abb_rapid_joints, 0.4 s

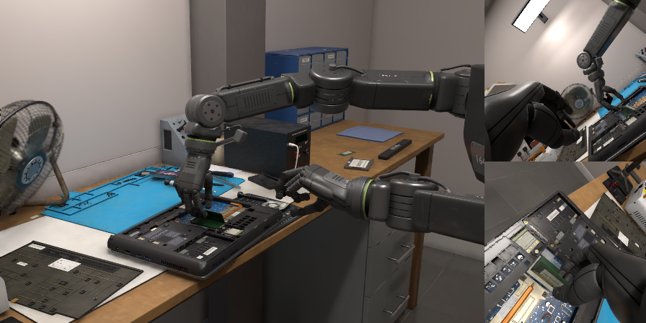R joints 94 16 -108 38 114 -69 -33, 665 -168 53, -23 -28 -93, 59 72 -36, 13, tips 13 27 105, 20 52 105, 5 53 105, -8 34 56, -18 33 50. L joints 81 57 -97 123 -23 -28 104, 539 62 146, 59 -49 -64, -49 41 -77, 23, tips 13 -22 105, 20 -57 106, 5 -57 105, -8 -34 55, -18 -33 50. Torso joints 564. Camera 730 846 450, -14 -95 -28, -99 14 0
T_ROB_R: MoveAbsJ [94.0,16.5,-107.9,38.2,114.0,-69.0,-32.7], vmax, fine, tool0;
T_ROB_R: g_MoveTo 12.5;
T_ROB_R: Set_thumb [13.1,27.4,104.7];
T_ROB_R: Set_index [19.7,52.2,105.3];
T_ROB_R: Set_middle [5.4,52.9,105.0];
T_ROB_R: Set_ring [-8.2,34.0,55.8];
T_ROB_R: Set_little [-17.9,32.9,50.3];
T_ROB_L: MoveAbsJ [81.0,57.1,-96.6,123.4,-23.1,-28.0,103.7], vmax, fine, tool0;
T_ROB_L: g_MoveTo 22.8;
T_ROB_L: Set_thumb [12.9,-21.8,104.9];
T_ROB_L: Set_index [19.6,-57.4,105.6];
T_ROB_L: Set_middle [5.0,-57.0,105.2];
T_ROB_L: Set_ring [-8.3,-33.9,55.5];
T_ROB_L: Set_little [-18.0,-32.9,49.9];
Set_torso [564.5];

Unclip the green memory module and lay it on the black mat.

T_ROB_R: MoveAbsJ [93.2,14.3,-107.5,34.6,114.3,-70.1,-33.9], vmax, fine, tool0;
T_ROB_R: g_MoveTo 0.0;
T_ROB_R: Set_thumb [12.6,35.3,104.7];
T_ROB_R: Set_index [19.8,44.3,105.4];
T_ROB_R: Set_middle [5.4,45.2,105.0];
T_ROB_R: Set_ring [-8.2,34.0,55.9];
T_ROB_R: Set_little [-16.9,32.9,50.4];
T_ROB_L: g_MoveTo 23.2;
T_ROB_L: Set_thumb [12.8,-21.9,104.9];
T_ROB_L: Set_index [19.6,-56.5,105.5];
T_ROB_L: Set_middle [5.0,-56.4,105.2];
T_ROB_L: Set_ring [-8.4,-34.5,55.1];
T_ROB_L: Set_little [-17.8,-32.9,50.0];
